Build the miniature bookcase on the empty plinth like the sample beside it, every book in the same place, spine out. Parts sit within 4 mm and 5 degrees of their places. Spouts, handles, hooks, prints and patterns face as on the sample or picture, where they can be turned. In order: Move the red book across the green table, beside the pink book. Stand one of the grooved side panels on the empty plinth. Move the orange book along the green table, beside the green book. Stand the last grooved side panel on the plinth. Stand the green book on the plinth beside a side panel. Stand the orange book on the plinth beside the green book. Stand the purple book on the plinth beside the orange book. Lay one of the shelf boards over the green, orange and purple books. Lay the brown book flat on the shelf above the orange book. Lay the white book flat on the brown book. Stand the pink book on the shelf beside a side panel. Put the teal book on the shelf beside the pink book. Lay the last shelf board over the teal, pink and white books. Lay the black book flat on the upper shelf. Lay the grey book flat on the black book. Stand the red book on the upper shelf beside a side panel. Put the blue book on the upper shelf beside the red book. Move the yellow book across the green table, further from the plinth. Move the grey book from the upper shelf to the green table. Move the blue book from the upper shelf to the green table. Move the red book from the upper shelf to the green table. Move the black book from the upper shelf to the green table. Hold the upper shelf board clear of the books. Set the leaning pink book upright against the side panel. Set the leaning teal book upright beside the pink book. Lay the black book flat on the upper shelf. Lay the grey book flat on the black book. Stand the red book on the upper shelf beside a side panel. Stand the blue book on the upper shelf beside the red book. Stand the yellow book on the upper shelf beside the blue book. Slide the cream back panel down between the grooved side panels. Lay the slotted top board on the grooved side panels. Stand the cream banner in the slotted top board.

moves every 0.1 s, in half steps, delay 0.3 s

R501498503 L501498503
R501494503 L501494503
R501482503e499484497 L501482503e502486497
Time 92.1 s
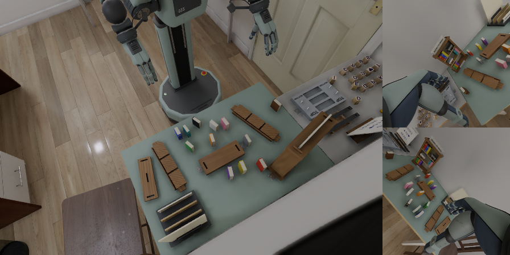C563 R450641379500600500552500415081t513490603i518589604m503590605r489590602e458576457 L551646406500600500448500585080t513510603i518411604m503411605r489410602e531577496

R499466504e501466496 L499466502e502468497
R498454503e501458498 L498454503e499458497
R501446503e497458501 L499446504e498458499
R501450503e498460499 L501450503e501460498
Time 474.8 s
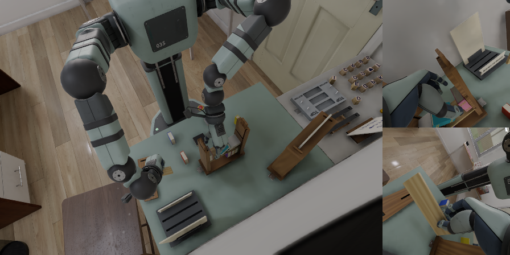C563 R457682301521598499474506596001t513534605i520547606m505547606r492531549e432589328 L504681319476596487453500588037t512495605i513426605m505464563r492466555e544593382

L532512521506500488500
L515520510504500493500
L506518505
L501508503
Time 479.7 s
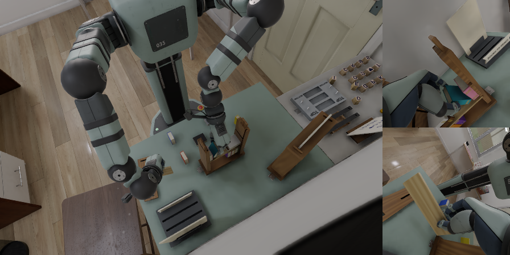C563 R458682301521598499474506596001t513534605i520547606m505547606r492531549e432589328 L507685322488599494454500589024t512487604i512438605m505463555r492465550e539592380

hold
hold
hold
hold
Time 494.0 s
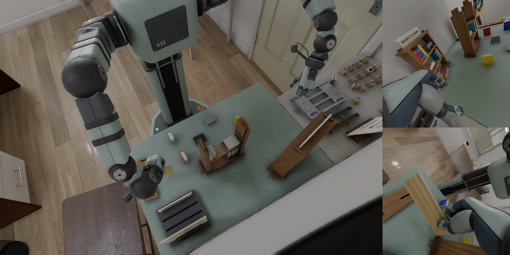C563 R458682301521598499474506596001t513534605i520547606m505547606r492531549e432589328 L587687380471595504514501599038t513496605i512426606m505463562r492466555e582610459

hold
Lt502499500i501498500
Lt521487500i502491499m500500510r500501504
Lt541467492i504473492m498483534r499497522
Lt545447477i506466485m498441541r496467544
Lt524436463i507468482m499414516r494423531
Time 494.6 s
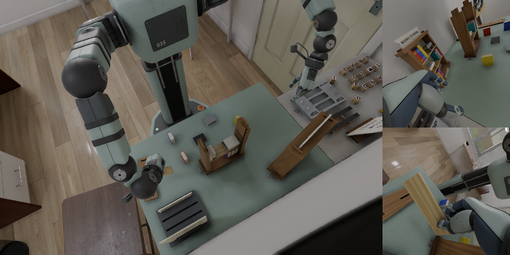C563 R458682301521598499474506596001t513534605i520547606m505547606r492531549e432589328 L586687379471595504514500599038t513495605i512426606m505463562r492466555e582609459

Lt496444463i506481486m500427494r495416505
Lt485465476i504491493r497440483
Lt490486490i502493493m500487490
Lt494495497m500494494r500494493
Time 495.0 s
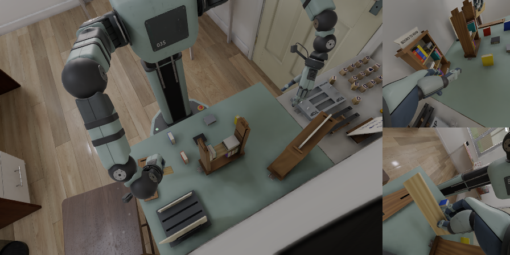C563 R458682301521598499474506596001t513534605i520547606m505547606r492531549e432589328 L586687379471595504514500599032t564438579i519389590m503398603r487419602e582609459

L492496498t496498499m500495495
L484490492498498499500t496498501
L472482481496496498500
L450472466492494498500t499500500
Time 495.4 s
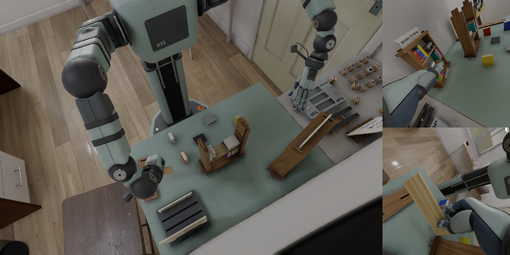C563 R458682301521598499474506596001t513534605i520547606m505547606r492531549e432589328 L586687379471595504514500599024t550414563i522381582m503374588r486379583e582609459

L431462451490492497500
L418454440489490495500
L409450433488490494500e505484473
L404452428486488493500t500499500
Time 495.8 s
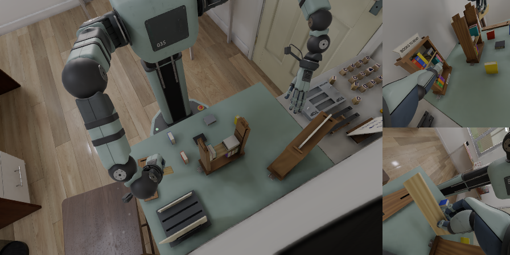C563 R458682301521598499474506596001t513534605i520547606m505547606r492531549e432589328 L578683373472596499510504599025t546413563i522380582m503371585r486379582e582609460

L401456429486488493500
L401458429484488492500
L400464428484486492500
L401468427486486493500
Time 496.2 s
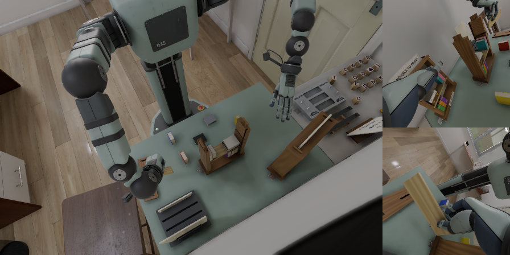C563 R458682301521598499474506596001t513534605i520547606m505547606r492531549e432589328 L559673358477597488502513599025t546413563i522380582m503371585r486379582e583606454

L399472426485486490500e466458368
L398480427486484488500t501500500e446462355
L398488427486482488500e419464346
L397498425485482486500
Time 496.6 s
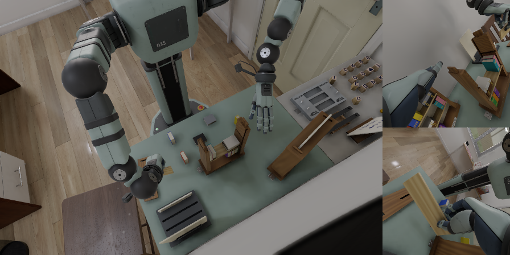C563 R458682301521598499474506596001t513534605i520547606m505547606r492531549e432589328 L538665341485596475493524597024t546412563i522380582m503371585r486379582e580595433

L396504427485482486500
L393506427485482486500
L402508436485484486500t499500500e355530397
L420516450488486489500e382546428
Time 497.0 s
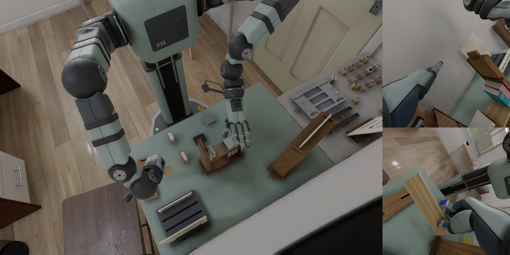C563 R458682301521598499474506596001t513534605i520547606m505547606r492531549e432589328 L517664324499593464484535592025t547413563i522380582m503371585r486379582e563587400

L446524465492488494500t500499500e414546454
L474526485496494495500t499499500
L494520499
L503510504t499500500
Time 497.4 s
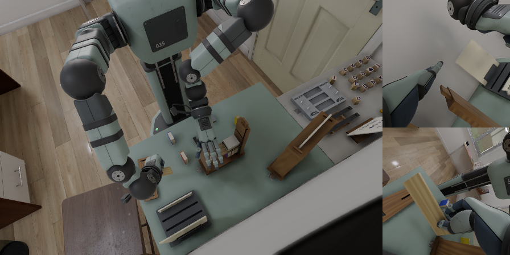C563 R457682301521598499474506596001t513534605i520547606m505547606r492531549e432589328 L497667309512589456477545586025t547413562i522380582m503371585r486379582e533592377

hold
hold
Lt501500500
hold
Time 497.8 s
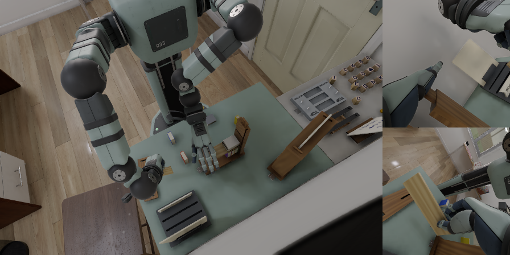C563 R458682301521598499474506596001t513534605i520547606m505547606r492531549e432589328 L496670308514588455477547585024t546412562i522380582m503371585r486379582e526597374

hold
hold
hold
hold
L504500506
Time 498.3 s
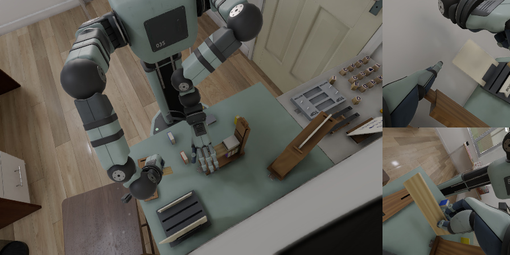C563 R457682301521598499474506596001t513534605i520547606m505547606r492531549e432589328 L496670308514588455477547585024t547413562i522380582m503371585r486379582e526597374

hold
hold
hold
L502508505
L504518506498500499500
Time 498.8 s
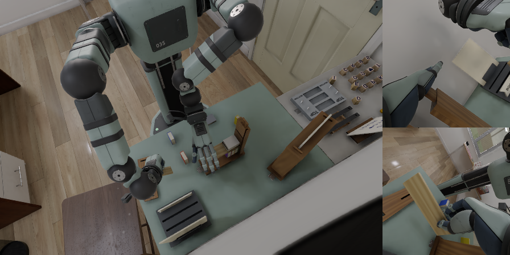C563 R457682301521598499474506596001t513534605i520547606m505547606r492531549e432589328 L496670308514588455477547585024t547413562i522380582m503371585r486379582e527597374

L504522506
L503522504
L502522505
L504528506
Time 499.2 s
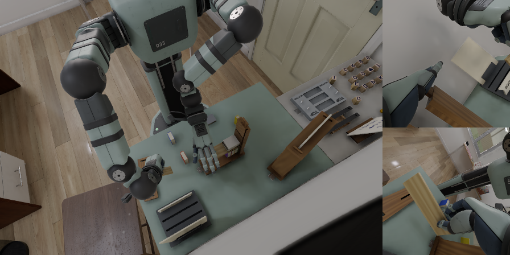C563 R457682301521598499474506596001t513534605i520547606m505547606r492531549e432589328 L497673309514588455477547585024t547413562i522380582m503371585r486379582e527598374

hold
hold
L503522504
L503516504
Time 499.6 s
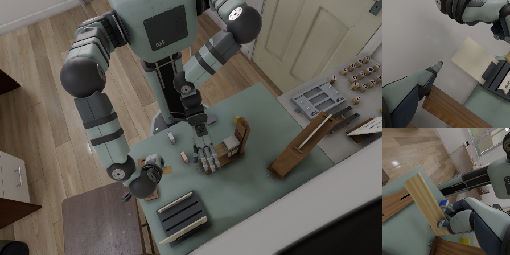C563 R457682301521598499474507596001t513534605i520547606m505547606r492531549e432589328 L497674309514588454477548585024t547413562i522380582m503371585r486379582e526599373

L503510504
L503506504
hold
Lt500501500
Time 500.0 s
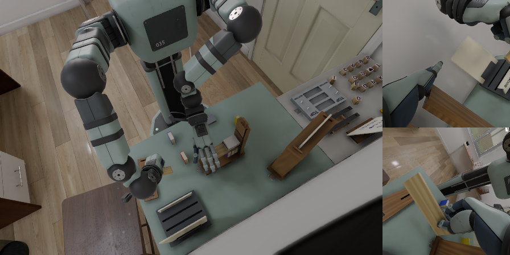C563 R457682301521598499474506596001t513534605i520547606m505547606r492531549e432590328 L497673309514588455477547585024t547413562i522380582m503371585r486379582e527599373

L500506504
hold
Lt501500500
Lt499499500
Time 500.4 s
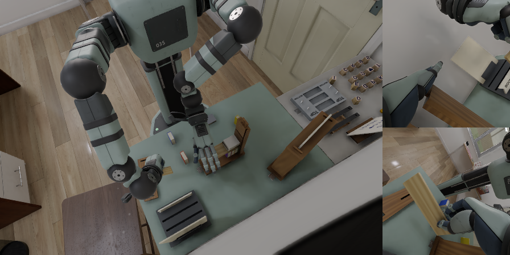C563 R457682301521598499474506596001t513534605i520547606m505547606r492531549e432589328 L497673309515588455477547585024t547413562i522380582m503371585r486379582e527599373

hold
Lt499499500
hold
hold
Lt501500500
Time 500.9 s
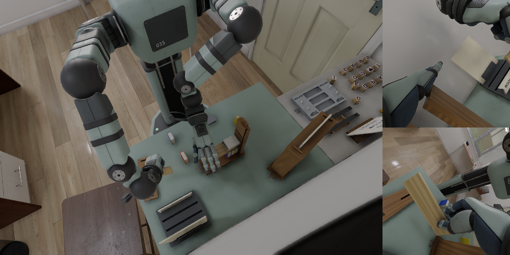C563 R457682301521598499474506596001t513534605i520547606m505547606r492531549e432589328 L497673309514588455477547585024t547413562i522380582m503371585r486379582e527599373

hold
L499504502
L499494502t498499500
L500480504t497499500
L505468507t497499500
L514462516501502503500t499500500
L537466533504504505500t501500500
L560470549508506506500e589464546
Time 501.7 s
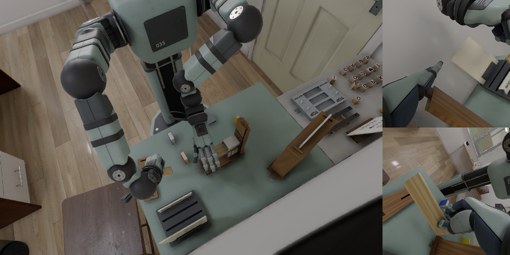C563 R457682301521598499474506596001t513534605i520547606m505547606r492531549e432589328 L497672309514588455477547585025t548413562i522380582m503371585r486379582e527597374

L582474564512508508500e620464573
L593474572512510511500
L597478579512512511500
L597484579512512511500
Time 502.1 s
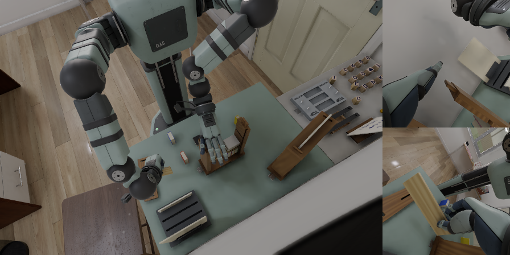C563 R457682301521598499474506596001t513534605i520547606m505547606r492531549e432589328 L502665313511589457478545587024t546412562i522380582m503371585r486379582e538590380

L596496576514514512500e616536656
L598508577514514512500e595558661
L598520577514514512500e566564655
L597528574513516509500e539564639
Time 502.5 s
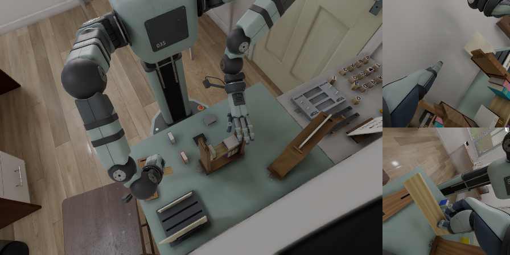C563 R458682301521598499474506596001t513534605i520547606m505547606r492531549e432589328 L525661331500594466482533593024t547413562i522380582m503371585r486379582e566585406

L596534572513516509500e519562620
L594540571515514510500
L591544569515514510500
L591548569515516510500
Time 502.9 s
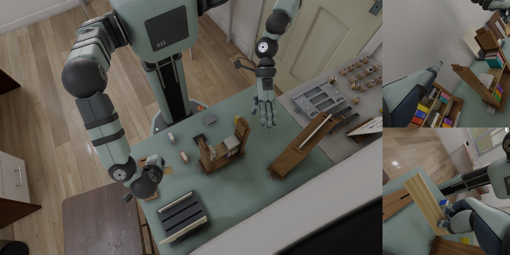C563 R458682301521598499474506596001t513534605i520547606m505547606r492531549e432589328 L545665348488597477491522597024t547413562i522380582m503371585r486379582e582598441

L589550568513516509500
L586552569513516509500
L575548561513514509500
L560540549512510508500
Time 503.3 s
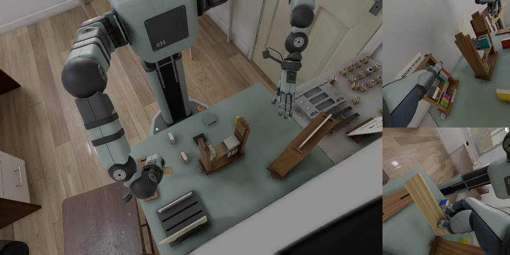C563 R458682301521598499474506596001t513534605i520547606m505547606r492531549e432589328 L563673362479597488500513599024t547413562i522380582m503371585r486379582e582609460

L541528534509508505500
L521514520
L509506509502502501500
hold
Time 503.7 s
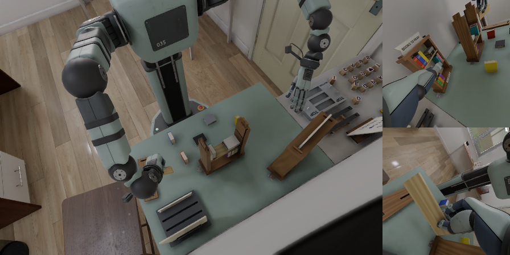C563 R458682301521598499474506596001t513534605i520547606m505547606r492531549e432589328 L581684376471596499510504599024t547413562i522380582m503371585r486379582e582611461

L497498501
hold
hold
hold
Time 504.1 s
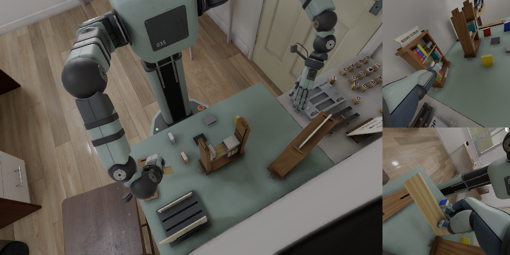C563 R458682301521598499474506596001t513534605i520547606m505547606r492531549e432589328 L586688380469595503513501599024t547413562i522380582m503371585r486379582e582611460

L496498500
L494496499
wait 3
Lt501501501i500500501
Lt513512507i497506506m500512510r500504505
Lt519535522i494517515m500551520r501533519
Lt506560535i492523518m501583499r504572509
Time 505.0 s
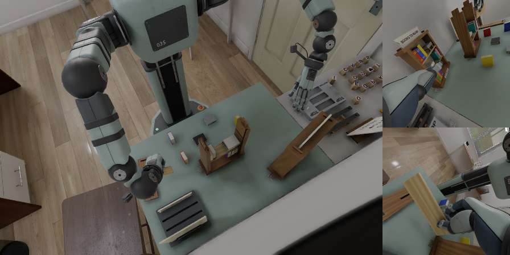C563 R458682301521598499474506596001t513534605i520547606m505547606r492531549e432589328 L586688380469595503513501599024t547413562i522380582m503371585r486379582e582611460

Lt473576537i493523515m502576469r506579478
Lt454568523i496518509m502544461r505555457
Lt459541509r503521466
Lt477523498r501504487
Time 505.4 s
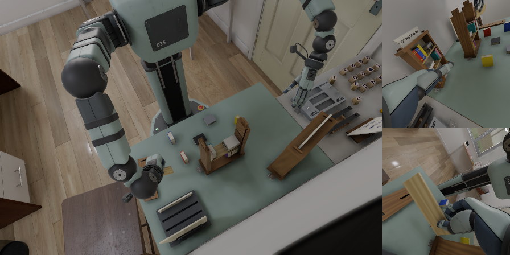C563 R458682301521598499474506596001t513534605i520547606m505547606r492531549e432589328 L586688380469595503513501599021t564441581i517393594m504419605r487412600e582611460

Lm500501495r500501494
Lt493506498r500500496
hold
hold
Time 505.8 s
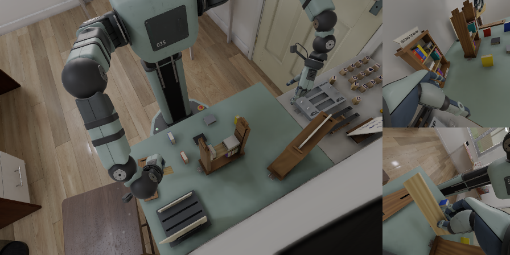C563 R458682301521598499474506596001t513534605i520547606m505547606r492531549e432589328 L586688380469595503513501599055t519505605i513411603m505463566r492467560e582611460

hold
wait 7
L489500499500498500500t500499500i500503501
L480500494501494503500t500496501i500510502
L467500490502486505500t500495502i500511502
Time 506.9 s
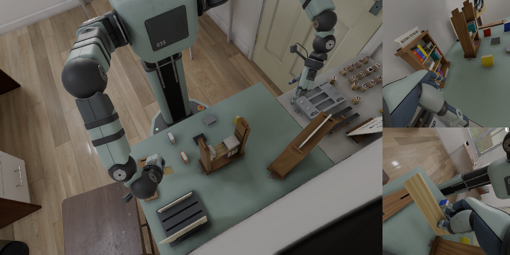C563 R458682301521598499474506596001t513534605i520547606m505547606r492531549e432589328 L586688380469595503513501599061t513511603i513411603m505463563r492467556e582611460

L452500484502478510500t500493501
L435502478503472513500t500493501i500505500
L422504473502466514500t500497500i500504500
L410504470503460517500t500499500i500504500
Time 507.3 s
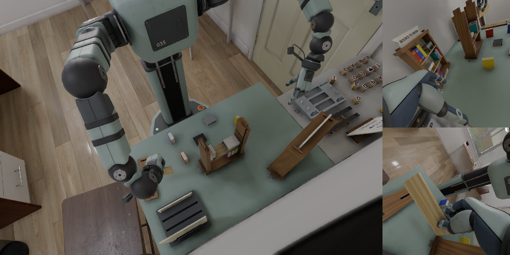C563 R458682301521598499474506596001t513534605i520547606m505547606r492531549e432589328 L582688378467594502508500600054t513508604i513420605m505463563r492467556e582611461

L403504466503458520500t500499499i500505500
L401504465502458521500t500497500
L403506466502458521500i500504500e509500446
L402506468503456520500t500497500i500505500
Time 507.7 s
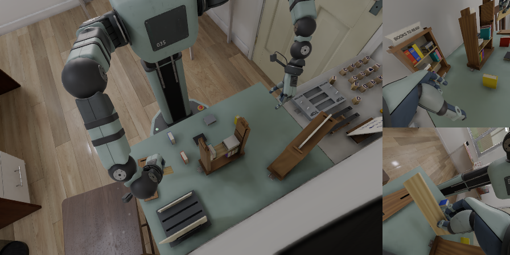C563 R458682301521598499474506596001t513534605i520547606m505547606r492531549e432589328 L566689372457590495483497598045t513503605i513425605m505463563r492467556e582613461

L400506467503456520500t500497500i500505500
L401504465502456519500i500505500
L405506467502458519500t500497500i500505500
L410506470504460518500i500505500e474506367
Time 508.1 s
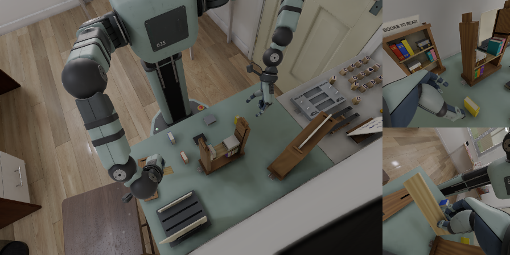C563 R458682301521598499474506596001t513534605i520547606m505547606r492531549e432589328 L544690364447583482453490588040t513500605i513431605m505463563r492467556e584612450

L417506473504462518500t500497500i500505500e460508367
L425504475502466514500i500505500e446504364
L432504479503470513500t500497500i500505500e425500370
L435502478502470514500t500497500i500505500e408498372
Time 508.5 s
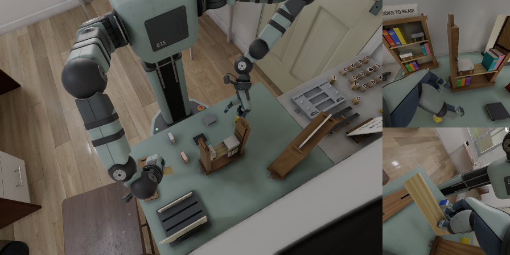C563 R458682301521598499474506596001t513534605i520547606m505547606r492531549e432589328 L523692356444576467431479569033t513496605i513437606m505463563r492467556e581612423

L437504479502470514500t500497500i500506500
L431504476503468513500t500496500i500506500e371502389
L432502474503468513500t500496500i500506500e366490411
L445502476501472512500t499496500i500506500e390480443
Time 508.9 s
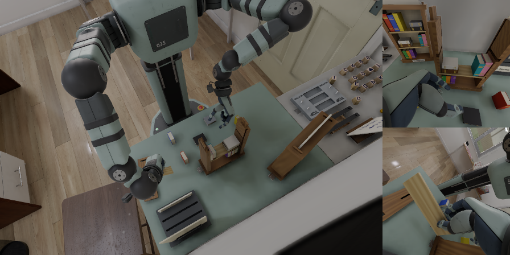C563 R458682301521598499474506596001t513534605i520547606m505547606r492531549e432589328 L508693350445571455419470551027t513493605i513442606m505464562r492467556e566613395

L464502477503480508500t499495500i500506500e431478472
L485498481502488505500t500494500i501506500e470482489
L500498487t500493499i501506499e494486499
L505500496t500493499i501505499
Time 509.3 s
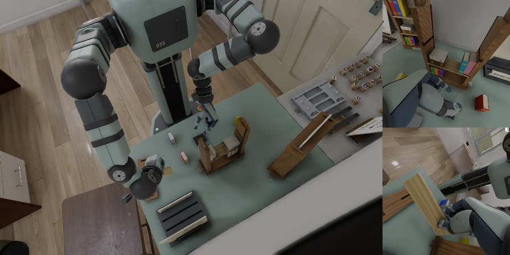C563 R457683301521598499474506596001t513534605i520547606m505547606r492531549e432589328 L495693344449567446414462534021t513489605i513449606m505464562r492467556e539611376

Lt500493500
Li500502500
Lt500495500
Lt500494500
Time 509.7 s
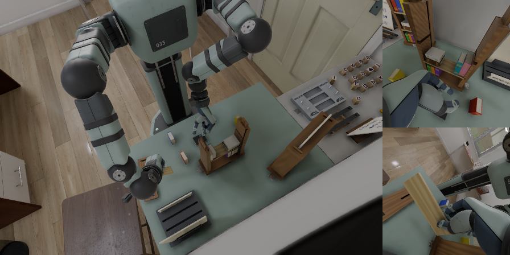C563 R458682301521598499474506596001t513534605i520547606m505547606r492531549e432589328 L493693340451566442413459527009t513482604i514456605m505464562r492467556e535608374

Lt500494500
Lt500494500
Lt500494500
Lt500494500
